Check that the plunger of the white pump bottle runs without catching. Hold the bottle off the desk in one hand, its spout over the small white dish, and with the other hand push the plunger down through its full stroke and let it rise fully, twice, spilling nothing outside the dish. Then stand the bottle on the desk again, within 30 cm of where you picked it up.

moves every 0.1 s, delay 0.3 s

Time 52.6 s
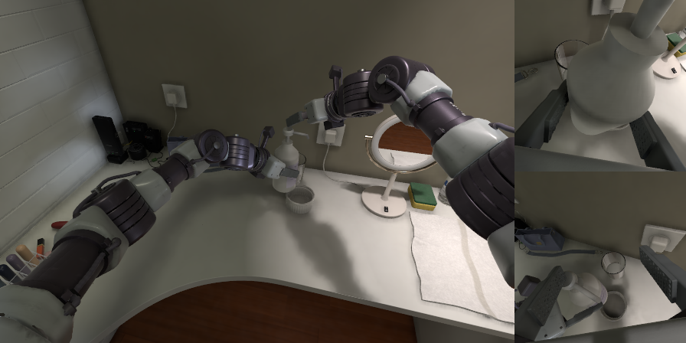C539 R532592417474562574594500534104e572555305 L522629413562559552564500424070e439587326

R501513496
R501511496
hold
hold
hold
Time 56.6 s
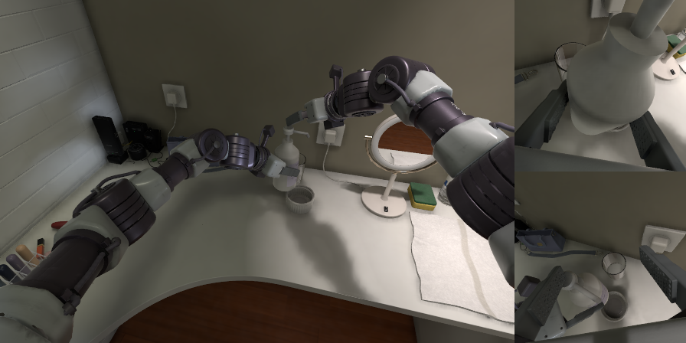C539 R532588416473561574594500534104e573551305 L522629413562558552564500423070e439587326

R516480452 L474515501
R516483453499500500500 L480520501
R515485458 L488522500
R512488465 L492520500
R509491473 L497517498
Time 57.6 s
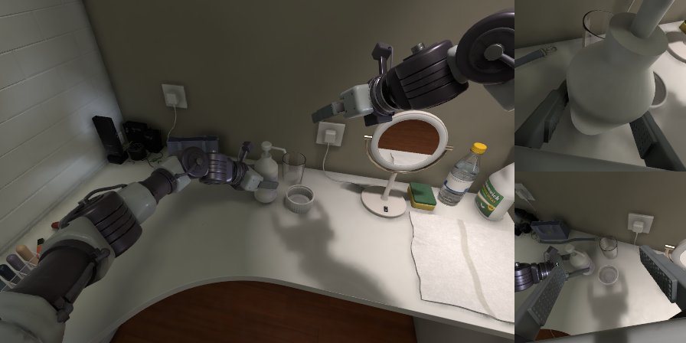C539 R543571387474562574594500533104e599549294 L507644415562559552564500423070e433592323

hold
hold
hold
L500500498
L500502498
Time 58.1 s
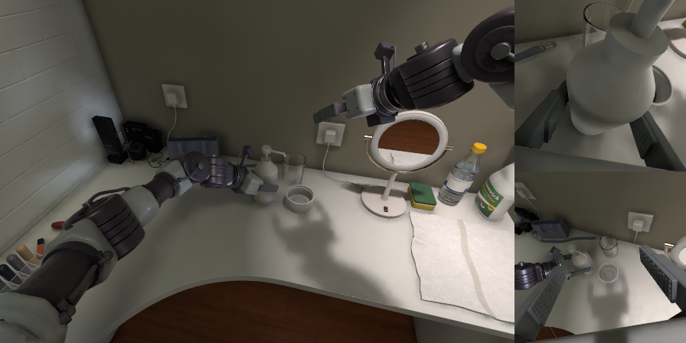C539 R543571386474563573594500533104e599549294 L507646415562559552564500424070e434593323

L500498498
hold
hold
hold
hold
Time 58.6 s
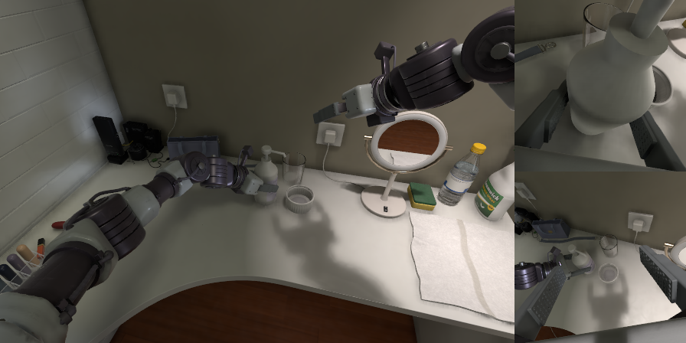C539 R543571387474563574594500533104e599549294 L507646415562559552564500424070e434593323

hold
L500498498500500500534
hold
L500499498
hold
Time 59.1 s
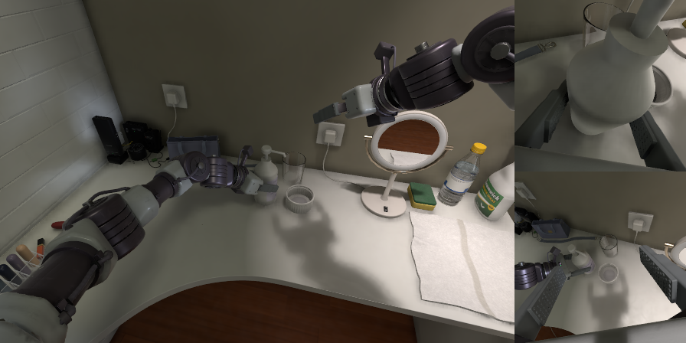C539 R543571386474563573594500533104e599549294 L507646415562559552564500424071e434592323

hold
hold
hold
L494496493
L486494486
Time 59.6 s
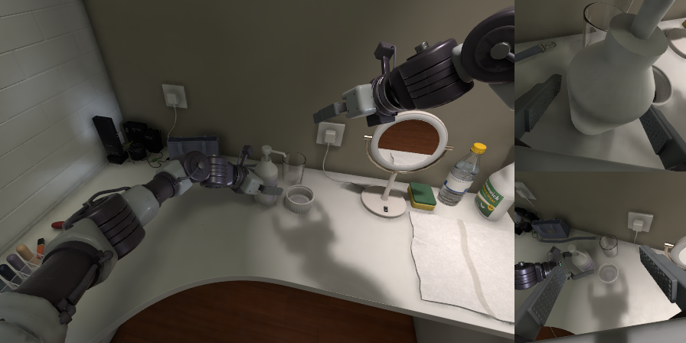C539 R543571386474563573594500533104e599549294 L507646415562559552564500424104e434592323

L474488477
L467482471
L463476469
L466473470
L473475476
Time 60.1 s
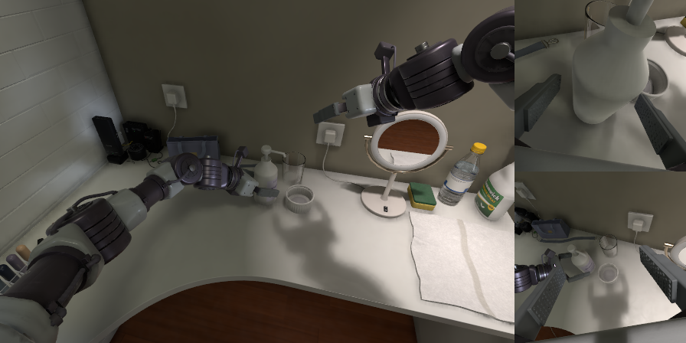C539 R543571386474563573594500533104e599549294 L501643410562559552565500424104e420594318

L482480482
L491488490
L497494496500500500500
hold
hold
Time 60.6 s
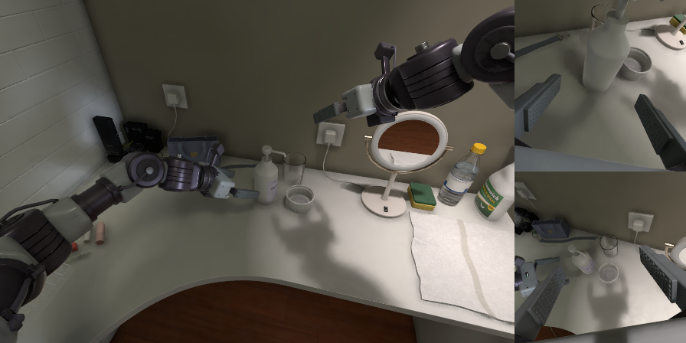C539 R543571387474563573594500533104e599549294 L488632399562559552565500424104e405591312

hold
hold
hold
hold
hold
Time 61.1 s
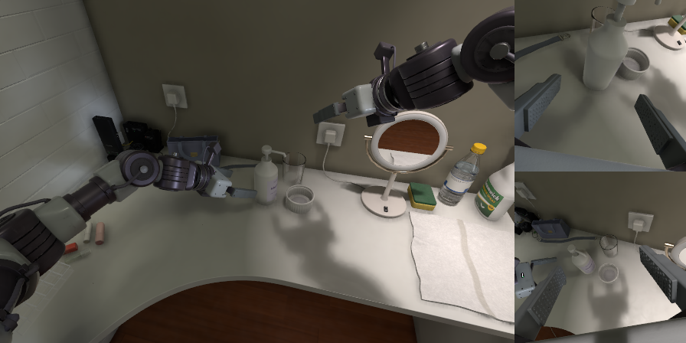C539 R543571387474563573594500533104e599549294 L487632398562559552565500424104e405591312

hold
hold
hold
hold
hold
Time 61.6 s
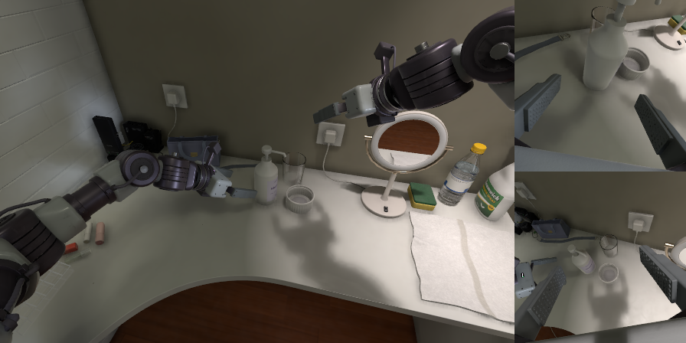C539 R543571387474563573594500533104e599549294 L487632398562559552565500424104e405591312

hold
hold
hold
hold
hold
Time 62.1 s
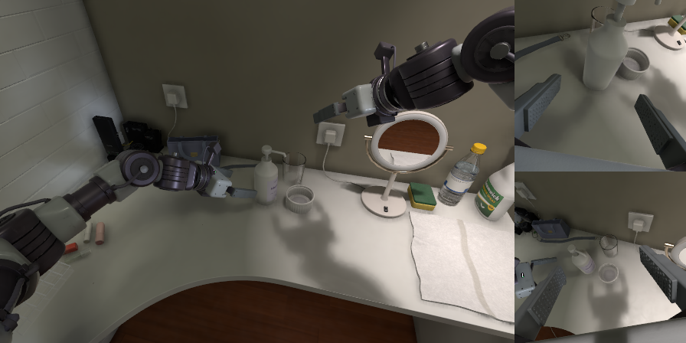C539 R543571387474563573594500533104e599549294 L487632398562559552565500424104e405591312

hold
hold
hold
hold
hold
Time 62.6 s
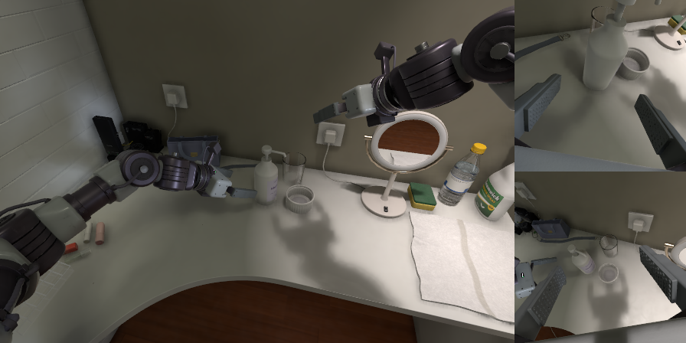C539 R543571387474563573594500533104e599549294 L487632398562559552565500424104e405591312

done
